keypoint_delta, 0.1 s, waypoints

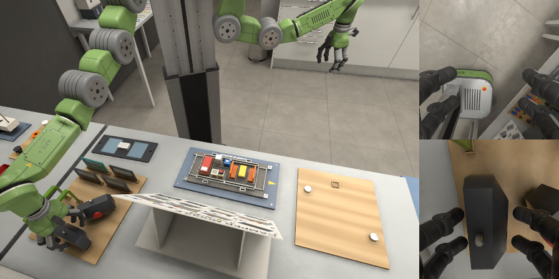R -478 695 263, 0 100 0, 37 0 93, 51, tips 18 -34 146, 18 33 147, -18 33 147, -18 -34 147. L 498 575 938, 0 100 0, 28 0 -96, 69, tips 18 43 147, 18 -42 146, -18 -42 147, -18 42 146. Base. Camera 776, -5 74 67, 100 6 0

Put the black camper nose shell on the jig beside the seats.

R500507499503500512495500490t500502500i500495500m500495500r500505500 L500500499498500504502500496t500500500i500500500m500500500r500500500 B500499500
